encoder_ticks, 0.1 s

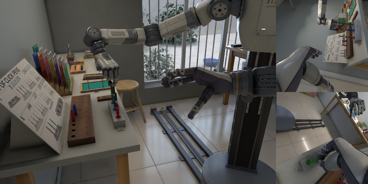R joints -17 65 36 67 97 -101 -101, 327 -645 133, 4 -4 -100, 35 94 -2, 5, tips 15 37 125, 23 55 126, 6 57 126, -10 41 61, -22 40 55. L joints 53 -6 -61 63 108 -32 -110, 563 -298 208, 48 -71 -52, 51 71 -49, 96, tips 15 12 123, 21 -106 124, 4 -106 125, -13 -107 122, -28 -104 102. Torso joints 717. Base. Camera 1085 -207 453, -85 -35 -39, -36 93 -4
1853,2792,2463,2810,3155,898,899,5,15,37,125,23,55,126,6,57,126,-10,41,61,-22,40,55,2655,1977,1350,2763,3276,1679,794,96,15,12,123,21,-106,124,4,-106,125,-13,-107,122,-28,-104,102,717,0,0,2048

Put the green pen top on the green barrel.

1790,2717,2583,2908,3095,981,1108,6,15,36,125,23,57,126,6,58,126,-10,41,60,-22,40,55,2656,1977,1350,2763,3275,1679,794,96,15,12,123,21,-106,124,4,-106,125,-13,-107,122,-28,-104,102,716,0,0,2048
